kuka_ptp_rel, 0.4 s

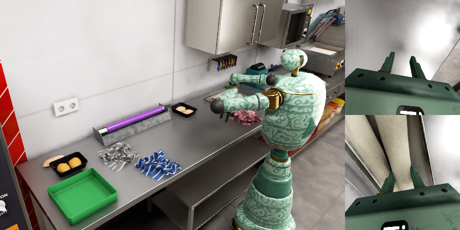R joints 73 17 -72 51 84 -90 -20, 642 -185 42, 25 -4 -97, -95 16 -26, 41. L joints 83 56 -95 130 97 -97 16, 372 215 88, 17 -1 -99, -99 -1 -17, 41. Torso joints 439. Base. Camera -708 1726 1105, 64 -60 -48, -67 -74 3

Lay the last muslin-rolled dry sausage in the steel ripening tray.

R: PTP_REL {A1 -1.34, A2 3.82, A3 -0.56, A4 7.38, A5 -4.12, A6 3.48, A7 0.28}
R: GRIP(37.4)
